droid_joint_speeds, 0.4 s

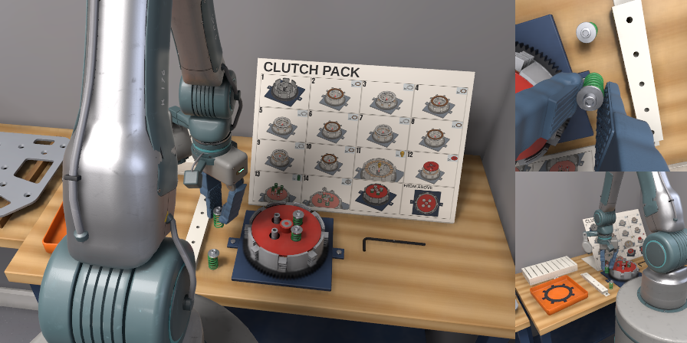R joints -15 23 137 0 20 30, 380 97 95, 0 0 -100, 25 97 0, 18. Torso joints 258. Camera -203 -259 754, 70 33 -64, 43 -90 0

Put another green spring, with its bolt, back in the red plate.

[0.23, -0.07, -0.10, -0.01, 0.18, -1.45, 0.83, 0.000]
